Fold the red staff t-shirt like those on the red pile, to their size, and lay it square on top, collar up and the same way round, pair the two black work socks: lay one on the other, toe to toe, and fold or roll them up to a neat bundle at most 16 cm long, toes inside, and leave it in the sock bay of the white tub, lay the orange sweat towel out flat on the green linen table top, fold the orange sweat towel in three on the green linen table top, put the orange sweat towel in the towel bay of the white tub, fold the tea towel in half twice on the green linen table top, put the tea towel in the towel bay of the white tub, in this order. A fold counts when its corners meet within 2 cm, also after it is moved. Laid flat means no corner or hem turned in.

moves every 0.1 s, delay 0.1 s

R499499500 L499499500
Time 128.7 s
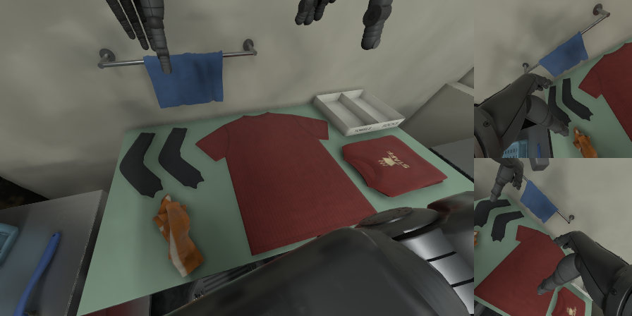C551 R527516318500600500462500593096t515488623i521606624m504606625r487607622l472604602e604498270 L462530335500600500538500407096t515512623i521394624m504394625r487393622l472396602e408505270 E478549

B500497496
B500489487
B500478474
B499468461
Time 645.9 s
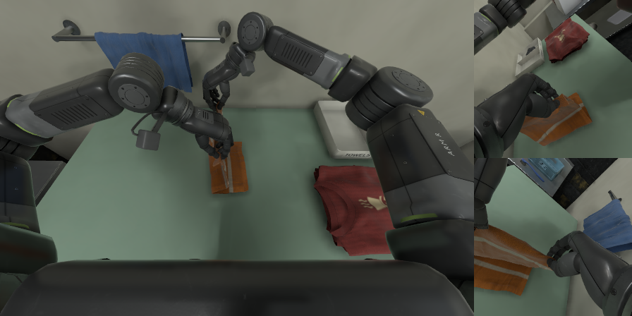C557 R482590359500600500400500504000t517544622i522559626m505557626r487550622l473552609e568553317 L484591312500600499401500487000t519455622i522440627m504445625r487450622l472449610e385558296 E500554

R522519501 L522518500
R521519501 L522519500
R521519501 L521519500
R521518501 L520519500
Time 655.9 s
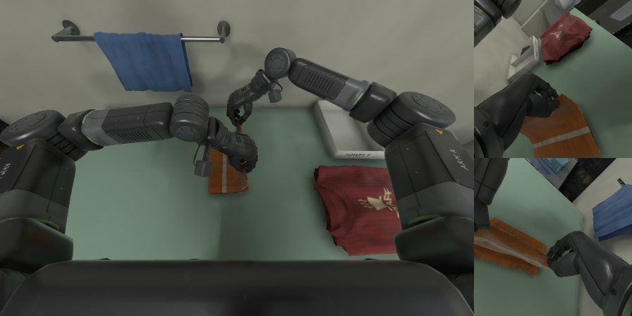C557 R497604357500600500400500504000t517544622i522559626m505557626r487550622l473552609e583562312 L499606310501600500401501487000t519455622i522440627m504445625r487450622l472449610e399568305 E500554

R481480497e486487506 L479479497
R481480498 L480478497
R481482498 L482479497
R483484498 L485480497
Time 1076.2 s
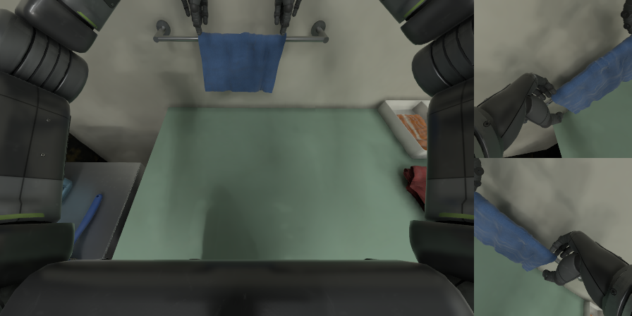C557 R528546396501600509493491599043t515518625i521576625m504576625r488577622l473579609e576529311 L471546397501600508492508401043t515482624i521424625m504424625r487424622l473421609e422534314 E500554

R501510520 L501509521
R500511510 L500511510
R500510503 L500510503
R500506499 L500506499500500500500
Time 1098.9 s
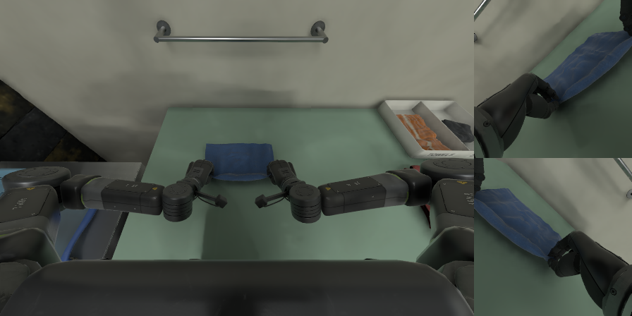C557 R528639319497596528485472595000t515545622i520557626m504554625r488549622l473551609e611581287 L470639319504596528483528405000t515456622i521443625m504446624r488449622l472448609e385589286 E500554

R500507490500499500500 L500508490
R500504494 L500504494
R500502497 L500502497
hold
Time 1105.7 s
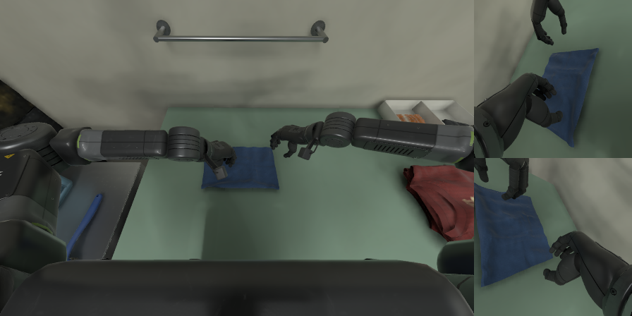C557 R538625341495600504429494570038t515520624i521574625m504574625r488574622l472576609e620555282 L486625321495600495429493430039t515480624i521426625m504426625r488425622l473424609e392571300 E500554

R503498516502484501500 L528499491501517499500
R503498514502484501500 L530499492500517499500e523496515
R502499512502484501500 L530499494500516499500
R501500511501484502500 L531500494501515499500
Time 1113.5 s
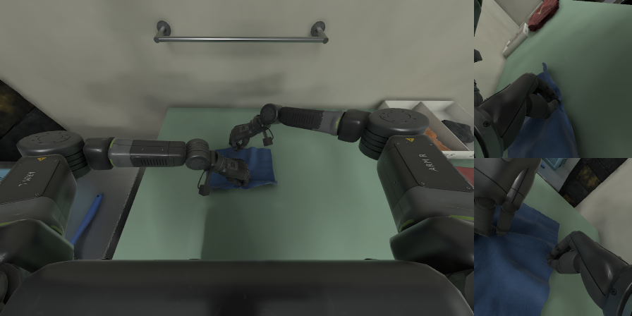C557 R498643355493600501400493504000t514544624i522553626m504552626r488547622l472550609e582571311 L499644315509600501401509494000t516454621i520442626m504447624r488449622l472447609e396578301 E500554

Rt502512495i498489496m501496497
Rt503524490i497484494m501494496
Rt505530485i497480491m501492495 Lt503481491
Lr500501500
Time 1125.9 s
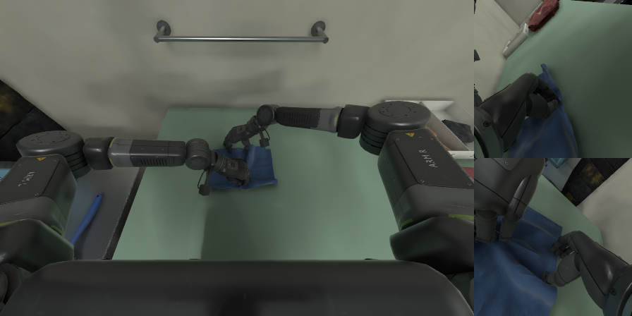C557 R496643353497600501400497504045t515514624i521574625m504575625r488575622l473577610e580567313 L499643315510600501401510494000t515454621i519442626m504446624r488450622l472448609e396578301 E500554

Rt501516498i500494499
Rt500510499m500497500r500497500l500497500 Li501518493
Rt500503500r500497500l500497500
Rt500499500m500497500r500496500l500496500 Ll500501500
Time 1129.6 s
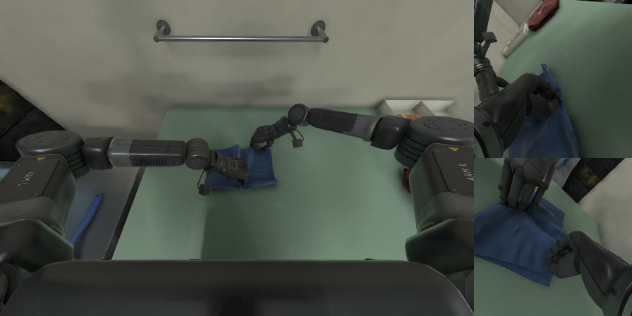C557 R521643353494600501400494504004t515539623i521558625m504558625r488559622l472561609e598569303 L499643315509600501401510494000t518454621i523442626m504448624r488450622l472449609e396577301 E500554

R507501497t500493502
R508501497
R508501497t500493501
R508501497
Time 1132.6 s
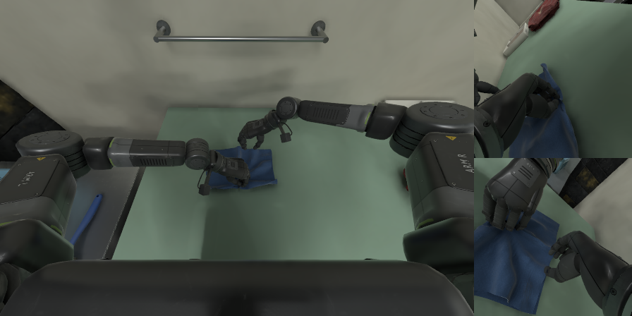C557 R508635352495600501400495504028t515525625i521568625m504568626r488569622l472571609e592563307 L499643315509600501401509494000t518454621i523442626m504448624r488450622l472449609e396577301 E500554

R474506500t500499500i500501500m500501500r500501500l501501500
R480504500t500496500i500504500m500504500r500504500l500504500
R487503499
R494506499
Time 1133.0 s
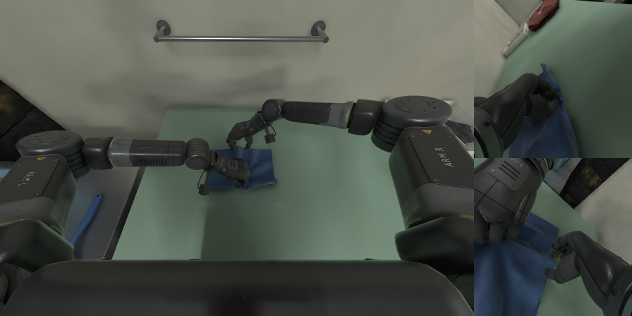C557 R499637352497600501400497504035t515522625i521572625m504572626r488572622l473574609e584563312 L499643315510600501401510494000t518454621i523442626m504448624r488450622l472449609e396577301 E500554

R498510499
R500512499
R500510499
R500507499
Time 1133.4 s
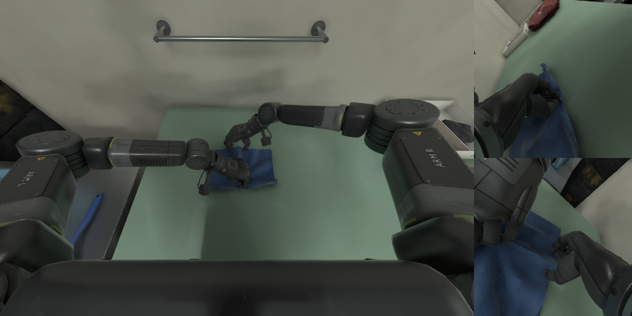C557 R497641352497600501400497504039t515520625i521574625m504574626r487574622l472576609e582566312 L499643315510600501401510494000t518454621i523442626m504448624r488450622l472449609e396577301 E500554

R500505499
R500504499
R501504499
hold
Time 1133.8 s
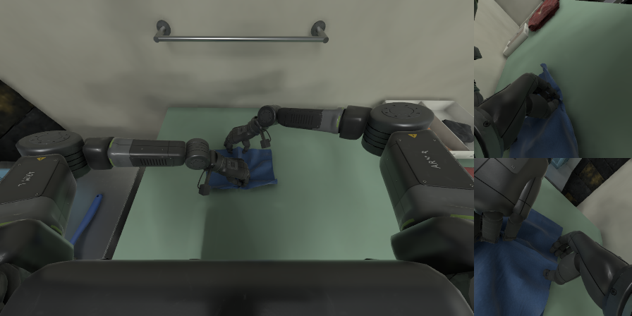C557 R497643352497600501400497504040t515520625i521574625m504574626r487574622l472576609e581568312 L499643315509600501401510494000t518454621i523442626m504448624r488450622l472449609e396577301 E500554

R501504499
Rt500500499
hold
R501503499500500500500
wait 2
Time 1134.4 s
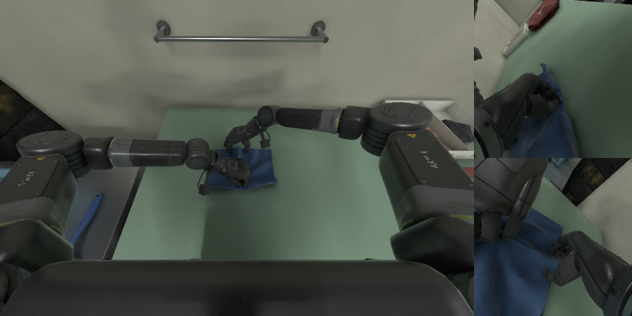C557 R497643353497600501400497504040t515519624i521574625m504574625r487574622l472576609e581568312 L499643315510600501401510494000t518454621i523442626m504448624r488450622l472449609e396577301 E500554

Rt500500501i500499500r500497500l500497500
R501503499t501509499i500495499m500497499r500494500l500494500
Rt501520496i500489498m500494498
Rt502530491i499485496m500491497r500496500l500496500
R500502499500500501500t502525492i499487497m500492498r500496500l500497500
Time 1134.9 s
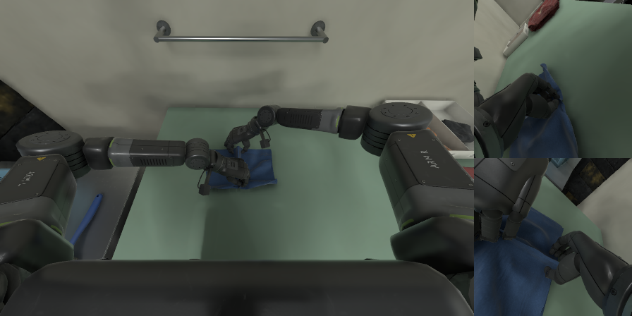C557 R497643353497600501400497504022t516531622i521566624m504570624r488569622l472571609e581568312 L499643315509600501401510494000t518454621i523442626m504448624r488450622l472449609e396577301 E500554

Rt502515495i500490497m500493499r500495500l500495500
R501500500t501506499i500493499m500494500r500495500l500495500
R501500500t500504500r500495500l501495500
Rt500500501i500494499m500497501r500495500l501495500
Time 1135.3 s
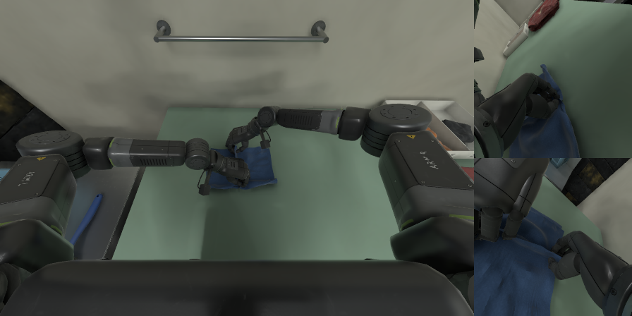C557 R497644353496600501400496504000t517546618i521559623m504561622r488563622l472565609e581568312 L499643315510600501401510494000t518454621i523442626m504448624r488450622l472449609e396577301 E500554

R501500500500500500500t499497502i500496500m500499501r500495500l500495500
Rt499494503i500498500m500500501l500496500
Rt499493503i500499500m500500501r500497500l500497500
Rt499493503i500500501
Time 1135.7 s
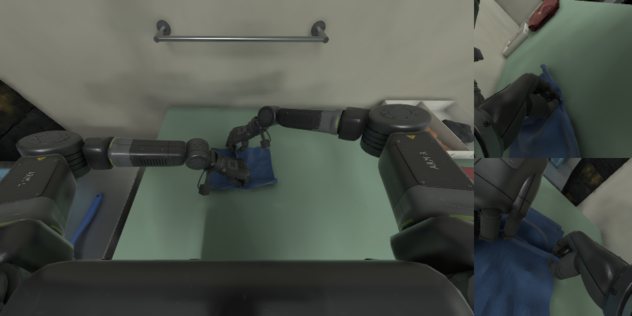C557 R497644353496600501400496504001t516543620i521558624m504559623r488558622l472560609e581569312 L499643315510600501401510494000t518454621i523442626m504448624r488450622l472449609e396577301 E500554

Rt499494502i500501501
Rm500501501r500499500l500499500
Rm500500501r500498500l500498500
Rt500495502i500502501 Lt501483492i497517493m501504498l500499500
R501500499m500501501 L501500498t499493497i497510496m500500499r500497500l500496500
R501498499t500495502i500502501r500501500l500501500 L501500498500500501500t498508502i498501499m500494501r500490500l500491500
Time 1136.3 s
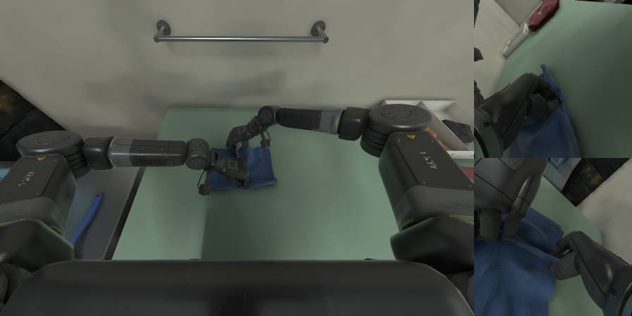C557 R497643353496600501400496504007t516537623i521558625m504559625r488555622l472557609e581568312 L499643315510600501401510494000t518454621i523442626m504448624r488450622l472448609e396577301 E500554

R502497499t499493501i500505500m500505500r500506500l500506500 L501500498500500502500t498513503i498498499m500492501
R501494499t499493501i500506500m500506501r500510500l500507500 L501500499500500503500t498515503i499497499m500491501r500493500l500494500
R501492499t500490500i500509500m500509500r500508499l500512500e501493501 Lt499514502i500494500r500495500l500494500
R500488499r500508500l500511500e501491501 L500500498500500502500t499515502i500495500m500496500r500495500l500494500
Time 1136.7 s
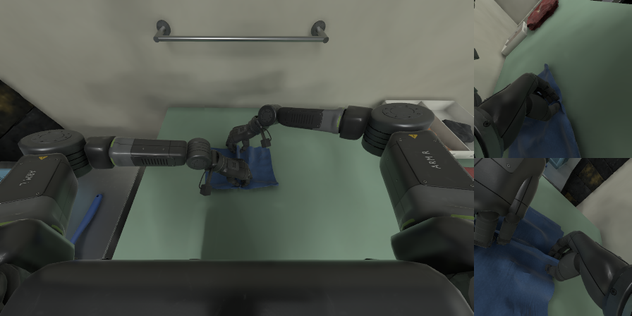C557 R497642353496600501400496504019t515530624i521564625m504564625r488562622l472563609e582568312 L499643314507600500400507494008t515463623i521440625m504439625r488440622l472439609e397577302 E500554

R502485499r500507500e504490500 Lt499515502i500495501m500496501r500495500l500494500
R503485500l500503500e505492499 L499501498500500502500t500515501i500495500m500495500r500495500l500494500
R506490500e506495498 Lt500514501i500496500m500496500r500496500
R509494500500500501500t500504500i500499500r500499500l500499500e508499497 L499501498t501514501i500496500m500495500r500495500l500495500
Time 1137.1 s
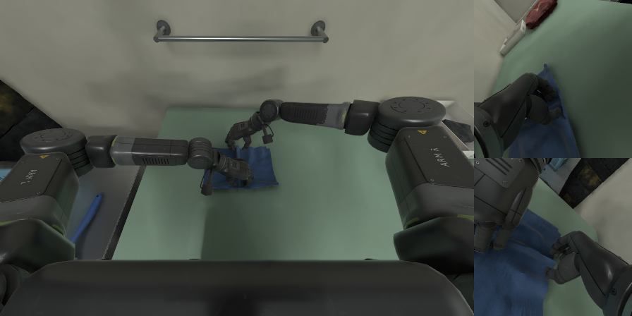C557 R498638353496600501400496504030t515524624i521569625m504569625r487569622l472572609e583564312 L499643314506600501400506494023t514473624i521434625m504434625r488434622l472432609e398577303 E500554

R514496500t500508499i500497499m500499500r500499500e513500494 L499501498500500501500t501512500i500496500
R519495501500500502500t500501500i500499500m500501500r500498500l500497500e515501493 Lt501512500i500495500m500496500r500495500l500496500
R522494501t500506499i500496500m500498500r500495500l500494500 Li500497500m500497500l500497500
R525495501500500502500t500499501i500500501r500498500l500498500 L500501498t501506500
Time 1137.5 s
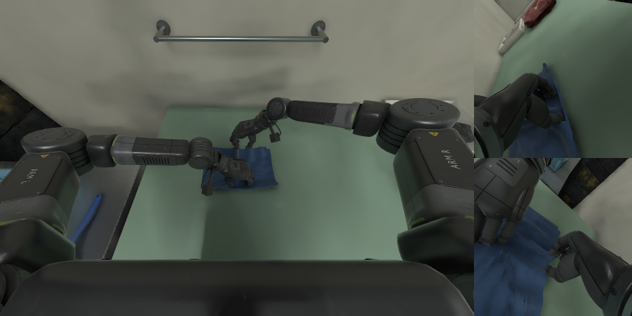C557 R504636353495600501400494504025t515528624i521568625m504570625r488568622l472570609e587564310 L499643314504600500400504494041t515485624i521428625m504429625r488428622l473426609e398577303 E500554

R525495500t500501500i500499500m500499500r500497500l500497500 Lt500496500i500502500m500502500r500504500l500504500
R524495501500500502500t501509498i500495499m500497500r500496500l500497500 L499499498t501487499i500505499m500504499r500507500l500507500
R524494501t500501500i500497500m500496500r500499500l500499500 L499495498t502479497i500509498m500506498
R525494501500500502500t499500501i500497500m500496500r500499500l500499500 L500489499500500500500t502478496i500509498m500505499
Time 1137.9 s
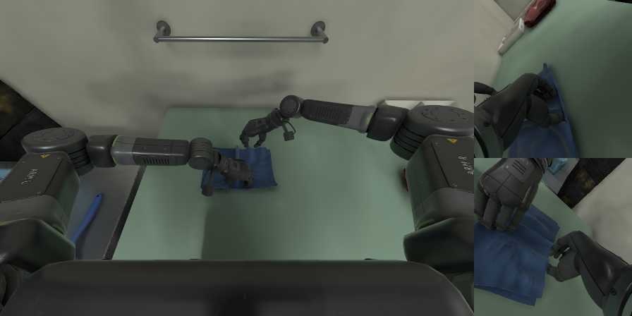C557 R513634354492600501400492504016t516534623i521564625m504567625r488563622l472565609e594565306 L499643314504600500400504494032t515478624i521431625m504431625r488432622l473430609e398577303 E500554

R525494501t499498501i501500500m500501500 L501482499t501489498i500505499m500504500r500503500l500503500
R523495501500500502500t501508498i500495499m500499500r500498500l500498500e513499491 L503481499500500501500t499512503i500491502m500494502r500494500l500493500
R522495501t500499500i500500501 L507482499500499502500m500493501
R518495501500500501500t500505499i500498500r500498500l500498500 L514485499500499503500r500493499
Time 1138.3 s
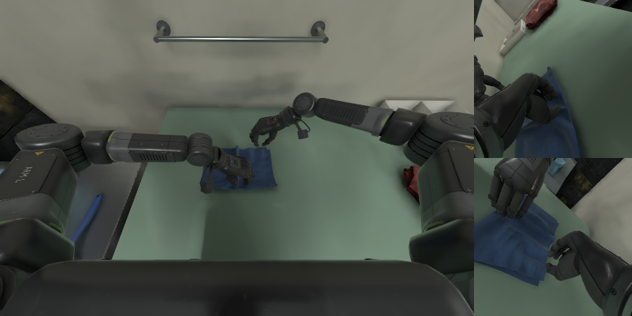C557 R522632355490599502401490504012t516536623i521561625m504565625r488563622l472564609e600565302 L499637313503600500400503494024t516471623i521432625m504431625r487431622l473429610e398574303 E500554

R513496500t499497501i500500501m500499500 L521487498500499504500
R507498500t500501500i500497499 L528489498500499504500m500499500r500499500
Rt501508497i500494498m500497499 L534491498500499504500e537496518
R500499499t500499500i500500499m500501500 L538493498500499503500e543495518
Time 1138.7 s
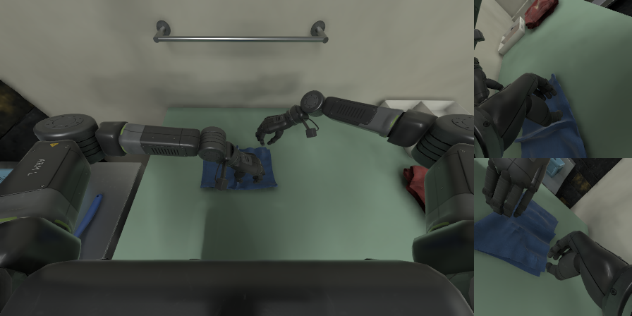C557 R527631355489599502401489504011t515535623i521559625m504563625r488561622l472563609e603565300 L508633313498600500400498492036t515479624i521428625m504427625r487426622l473425609e406572308 E500554

Rt500503500i500499500m500499500 L540495497500499503500
Rt500507498i499497499m500498499 L536497497500499502500
Rt501511496i499494498m500497499 L527498497500499502500
Rt500493502i500504501m500499501 L515498499
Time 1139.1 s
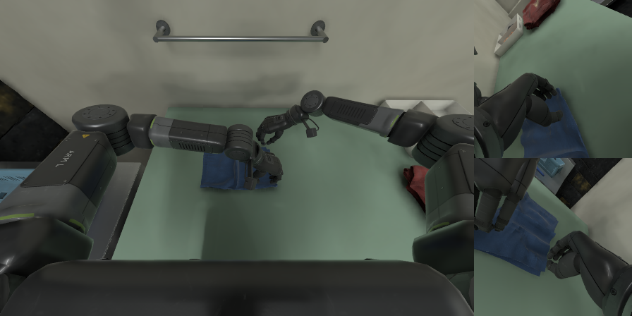C557 R527631355489599501401489504001t516542622i521555624m504561624r488561622l472563609e603565299 L522631312494600499401494491036t515479624i521428625m504427625r487427622l473425609e422571314 E500554

L506499499
hold
hold
hold
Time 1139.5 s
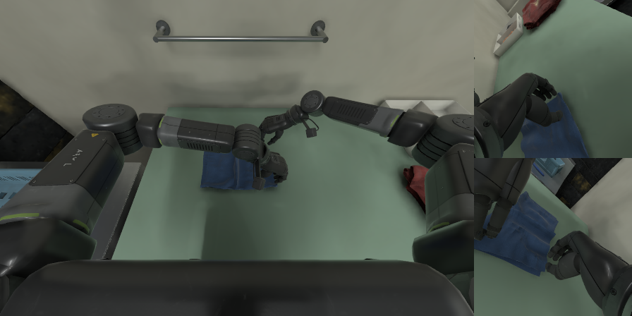C557 R527631355489599501401489504012t515534624i521560625m504561625r488561622l472563609e603565300 L525631312493600499401493491036t515479624i521428625m504427625r487427622l473425609e427571315 E500554

R497503499m500499500
R494508498500500499500t500501500i500499500m500498500r500499500l500499500
R490513497500500497500t500505499
R488515497500500496500t500502500r500498500l500498500
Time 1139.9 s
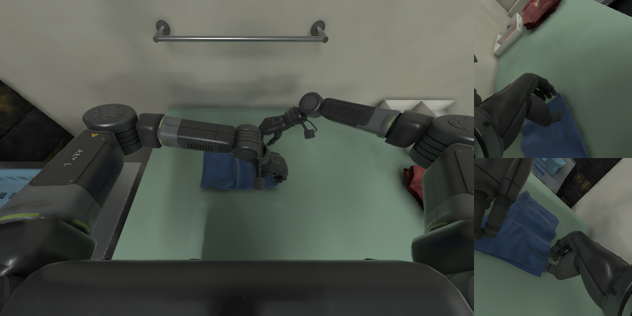C557 R525633355490599501401490504011t515534624i521560625m504559625r488561622l472562609e602565300 L525631312493600499401493491036t515479624i521428625m504427625r487427622l473425609e427571315 E500554

R488515497t500503500i500499500m500499500
R491513497500500498500t500499500
R495510498
R498509499500500499500
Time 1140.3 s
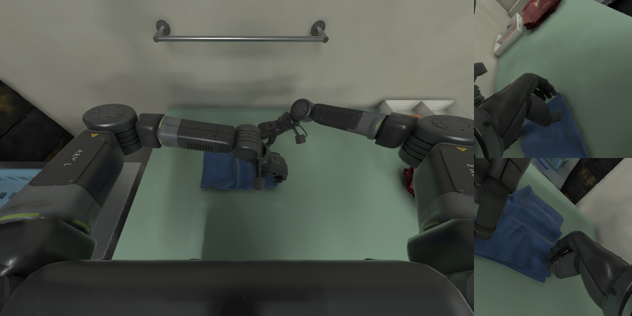C557 R522639354494600501400494504007t515536624i521559625m504558625r488559622l472561609e599567302 L525631312493600499401493491036t515479624i521428625m504427625r487427622l473425609e427571315 E500554

R499508500
R499506500e497501502
R499504499
R499503499
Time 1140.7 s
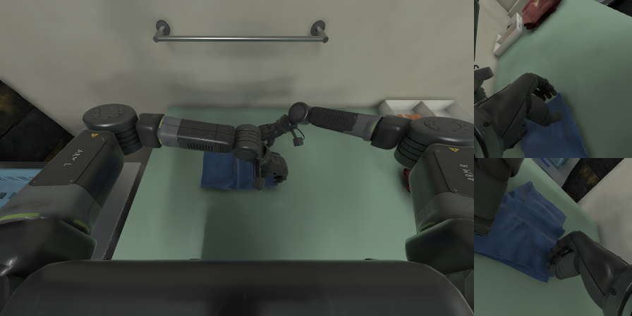C557 R522642354494600501400494504008t515535624i521559625m504558625r488559622l472561609e598569303 L525631312493600499401493491036t515479624i521428625m504427625r487427622l473425609e427571315 E500554

L499498499
hold
R501501498
R502501497t499499501
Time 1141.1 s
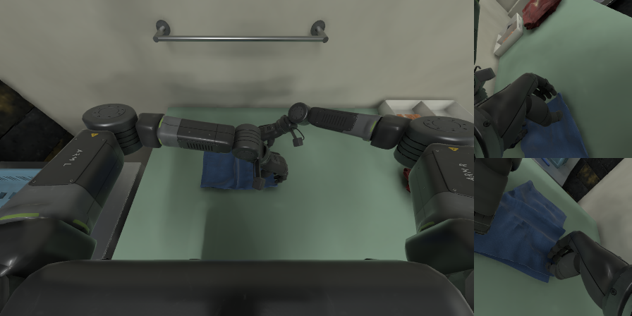C557 R522643354494600501400494504008t515536624i521559625m504558625r488559622l472561609e598569303 L525631312493600500401493491036t515479624i521428625m504427625r487427622l473425609e427571315 E500554

R504501496
R505500495
R507501495
R507501495t501496501
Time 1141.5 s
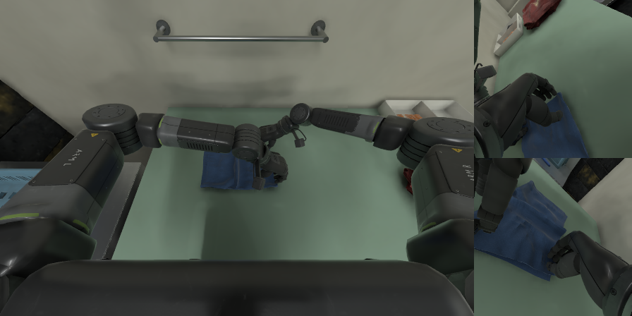C557 R523643353494600501400494504006t514537624i521559625m504558625r488559622l472561609e599569302 L525631312493600499401493491036t515479624i521428625m504427625r487427622l473425609e427571315 E500554

R507501496t501496501
R506501496t501495501
R505501496t501495501
R504501496t501495501
